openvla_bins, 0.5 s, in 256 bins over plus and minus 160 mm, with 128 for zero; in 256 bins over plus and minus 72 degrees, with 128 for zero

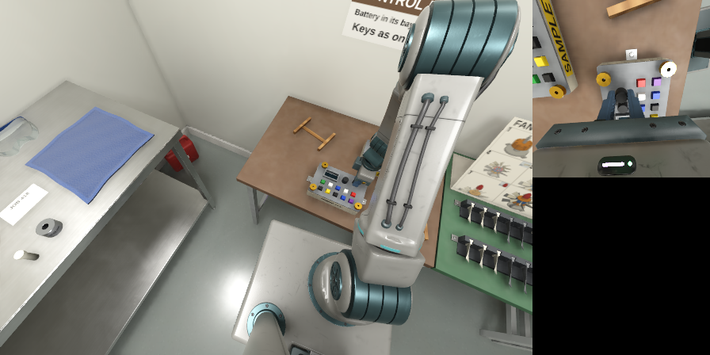R 337 11 796, 0 48 88, -45 79 -43, 21. Base. Camera 785, 0 -47 -88

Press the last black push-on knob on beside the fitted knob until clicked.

128 132 135 128 128 128 0 128 128 128
